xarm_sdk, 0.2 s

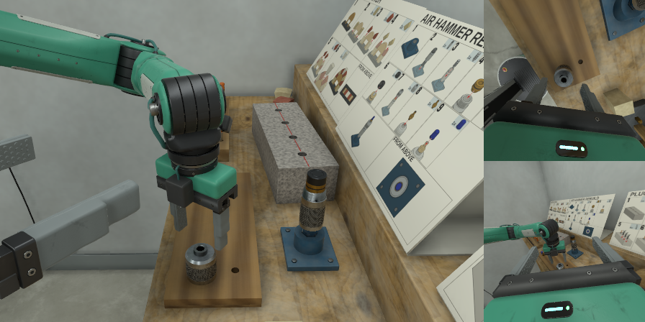R 470 -143 352, 58 81 -7, 81 -59 0, 110. L 545 91 111, 2 4 -100, 81 -58 0, 68. Base. Camera 587 -391 498, 4 88 -48, 100 -3 1
right.set_servo_cartesian([469.8, -142.8, 351.8, -176.7, -85.9, 50.8])
right.set_gripper_position(850)
left.set_servo_cartesian([544.7, 91.4, 110.9, -179.8, -2.4, 54.2])
left.set_gripper_position(525)
base.move(0.0, 0.0, 0.0)

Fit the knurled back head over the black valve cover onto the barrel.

right.set_servo_cartesian([469.8, -142.5, 351.9, -177.6, -85.9, 51.7])
left.set_servo_cartesian([540.8, 90.1, 98.1, -179.8, -0.2, 58.2])
base.move(0.0, -0.1, 0.0)
